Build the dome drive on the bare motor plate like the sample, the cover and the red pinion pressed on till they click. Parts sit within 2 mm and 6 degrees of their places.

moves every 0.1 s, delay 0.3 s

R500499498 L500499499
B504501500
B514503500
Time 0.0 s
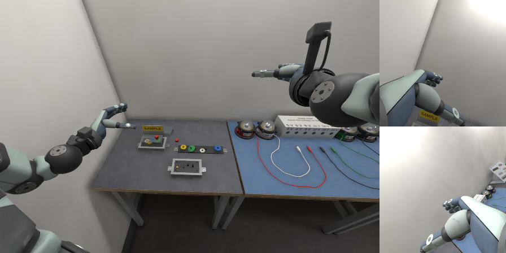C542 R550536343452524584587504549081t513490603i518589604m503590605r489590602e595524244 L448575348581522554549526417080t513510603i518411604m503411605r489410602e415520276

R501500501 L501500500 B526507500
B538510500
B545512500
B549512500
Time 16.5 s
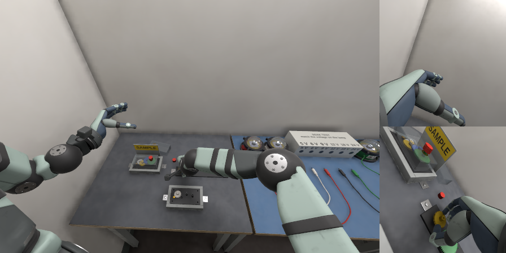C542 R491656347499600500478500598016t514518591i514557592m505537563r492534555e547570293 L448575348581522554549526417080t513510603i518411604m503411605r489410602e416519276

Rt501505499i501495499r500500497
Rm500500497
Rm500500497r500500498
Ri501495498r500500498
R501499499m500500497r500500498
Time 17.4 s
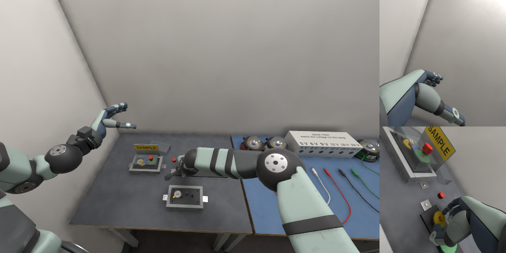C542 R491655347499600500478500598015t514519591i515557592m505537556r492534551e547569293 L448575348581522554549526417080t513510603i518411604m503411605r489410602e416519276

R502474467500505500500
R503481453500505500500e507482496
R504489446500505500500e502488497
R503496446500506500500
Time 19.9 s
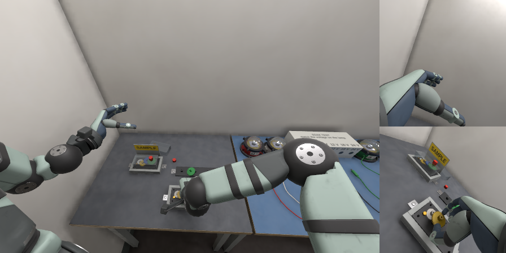C542 R492647315484599498492500600015t514519591i515557592m505537555r492535549e555560291 L448575348581522554549526417080t513510603i518411604m503411605r489410602e415519276

R501503499
R501505499
R501505499
R501505499
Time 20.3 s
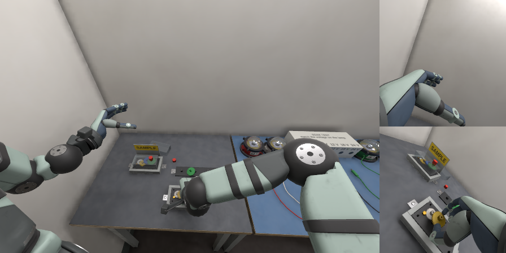C542 R492647315484599498492500600015t514519591i515557592m505537555r492535549e555561292 L448575348581522554549526417080t513510603i518411604m503411605r489410602e415519276

R501506499
R501506499
R500505499
hold
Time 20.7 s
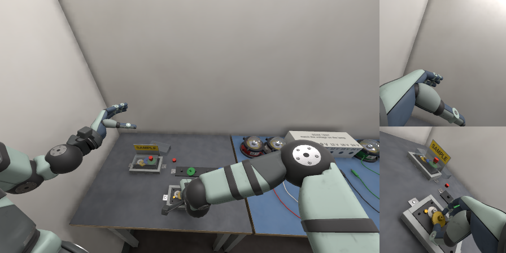C542 R493650315484599498492500600015t515519591i515557592m505537555r492535549e555562292 L448575348581522554549526417080t513510603i518411604m503411605r489410602e415519276

R501500499
hold
R501500499t499503498m500501499r500501499
hold
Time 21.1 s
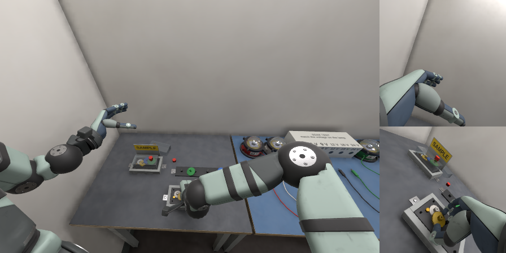C542 R492651315484599498492500600015t515519591i515557592m505537555r492535549e555563292 L448575348581522554549526417080t513510603i518411604m503411605r489410602e415519276

hold
Rt499502499i500498499
Rt501500500i500499500m500499501r500499501
Rt500499500i500501500
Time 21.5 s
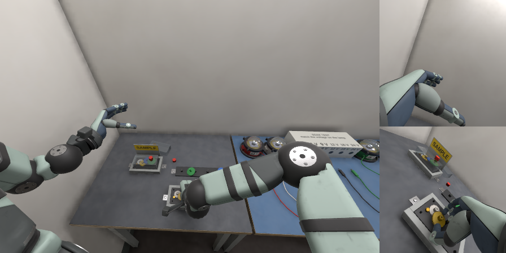C542 R493651315484599498492500600015t514519591i515557592m505538554r492536548e555563292 L448575348581522554549526417080t513510603i518411604m503411605r489410602e415519276

hold
Rt500498500i500502500
Rt500498500i500502500
Rt499495500i499505500
Ri499506500m500500503r500499503
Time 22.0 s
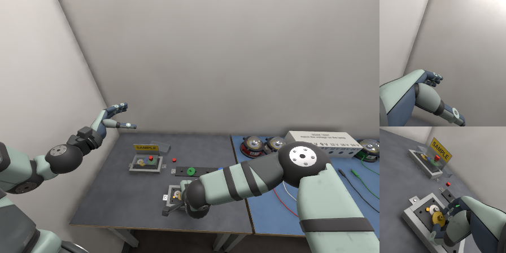C542 R493651315484599498492500600016t515519591i515558592m505537555r492535549e555563292 L448575348581522554549526417080t513510603i518411604m503411605r489410602e415519276

Rt499498500m500500505r500499504
Rm500500505r500499505
Rm500500504
Rr500500502
